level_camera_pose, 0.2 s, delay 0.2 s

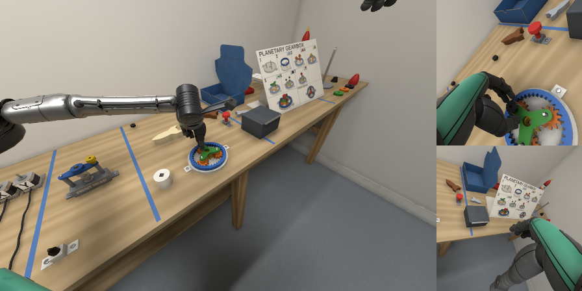R 238 -4 264, 0 100 1, 9 0 100, 96, tips 15 -12 123, 21 106 124, 4 106 125, -13 107 122, -28 104 102. L -85 329 398, 0 100 0, 26 0 -96, 31, tips 14 -24 124, 24 -70 125, 6 -70 125, -10 -40 66, -21 -39 60. Base. Camera 383, -4 66 75, 100 7 0
R560499316500600501509500600096t500500500i500500500m500500500r500500500l500500500 L479582349500600500526500404031t500500500i500500500m500500500r500500500l500500500 B500500500

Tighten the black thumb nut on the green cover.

L479582350499600500593501464031r500499500
